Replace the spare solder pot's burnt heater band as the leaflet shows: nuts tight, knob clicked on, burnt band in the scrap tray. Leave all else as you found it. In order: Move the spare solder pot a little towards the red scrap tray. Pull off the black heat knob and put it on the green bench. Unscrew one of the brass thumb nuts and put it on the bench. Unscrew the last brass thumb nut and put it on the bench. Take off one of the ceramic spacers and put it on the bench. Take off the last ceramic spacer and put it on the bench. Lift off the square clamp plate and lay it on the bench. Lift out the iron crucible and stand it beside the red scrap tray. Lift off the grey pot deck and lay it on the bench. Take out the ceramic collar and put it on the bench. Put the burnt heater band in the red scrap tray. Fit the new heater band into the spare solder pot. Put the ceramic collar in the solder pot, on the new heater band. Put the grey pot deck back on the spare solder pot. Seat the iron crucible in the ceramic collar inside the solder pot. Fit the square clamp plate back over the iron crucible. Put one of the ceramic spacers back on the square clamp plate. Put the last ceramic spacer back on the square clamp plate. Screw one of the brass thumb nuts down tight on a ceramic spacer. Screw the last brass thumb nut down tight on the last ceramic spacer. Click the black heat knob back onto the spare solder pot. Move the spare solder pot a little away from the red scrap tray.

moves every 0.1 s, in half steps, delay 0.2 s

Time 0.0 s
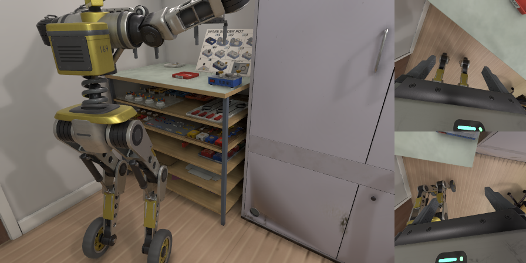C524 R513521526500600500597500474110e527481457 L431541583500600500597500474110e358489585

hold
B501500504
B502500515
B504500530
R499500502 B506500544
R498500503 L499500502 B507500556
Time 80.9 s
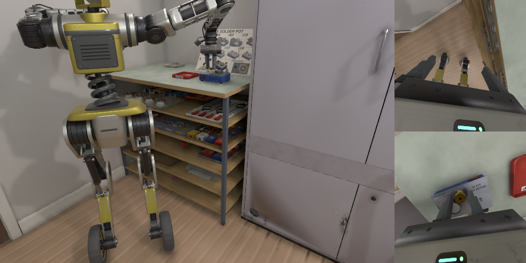C524 R517558590500600500436500577036e524478523 L378541593500600500597500526110e315489558

R500500500499618502500
R500500500499610502500
R500500500500570500500
hold
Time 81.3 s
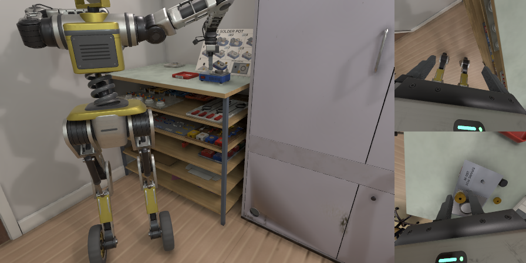C524 R517558590500600500516500599036e524476524 L378541593500600500597500526110e315489558

R500500500500504500500
hold
R500500500500500500464
hold
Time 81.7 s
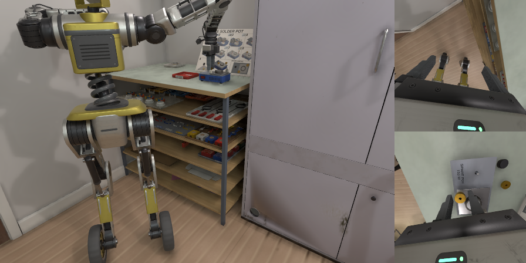C524 R517558590500600500546500589036e523474524 L378541593500600500597500526110e315489558

hold
hold
R500500500500492500500
R500500500500452500500e505514497
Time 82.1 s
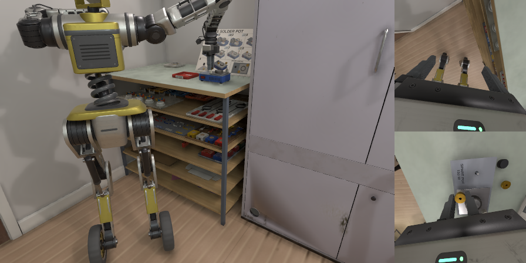C524 R517558590500600500546500589024e523474524 L378541593500600500597500526110e315489558

R500500500500408500500
R500500500500388500500
R500500500500384500500
R500500500500382500500
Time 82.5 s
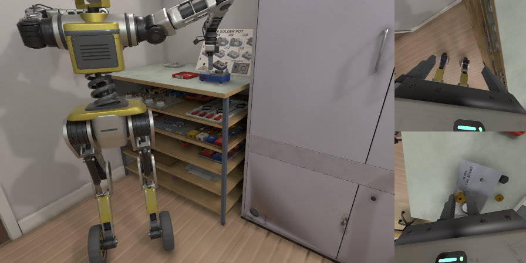C524 R517558590500600500503500600024e524476524 L378541593500600500597500526110e315489558

R500500500500382500500
R500500500502384501500e506516492
R500500500502384501500
R500500500502382501500
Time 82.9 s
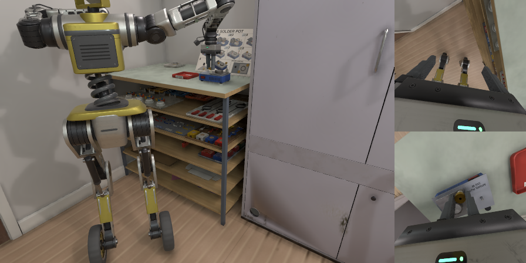C524 R517558590500600500427500568024e525479523 L378541593500600500597500526110e315489558

R500500500502382501500
R499500502502384501500
R499500502502384501500
R499500502502382501500
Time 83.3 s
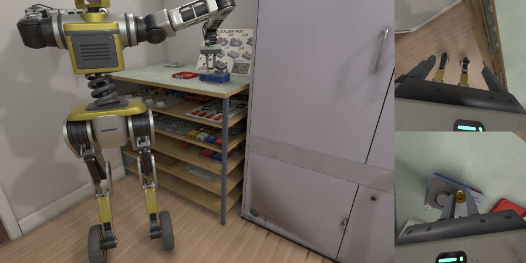C524 R517558590500600500400500500024e526481522 L378541593500600500597500526110e315489558

R499500502500382500500e505514494
R499500502500382500500
R499500502502384501500
R499500502502384501500
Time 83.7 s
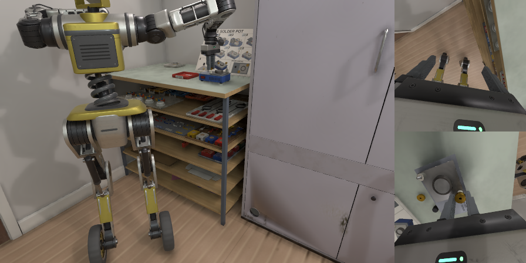C524 R517558590500600500443500418024e526483522 L378541593500600500597500526110e315489558

R500500500500382500500
R498500499500382500500
R498500499500382500500e502512497
R498500499499384502500
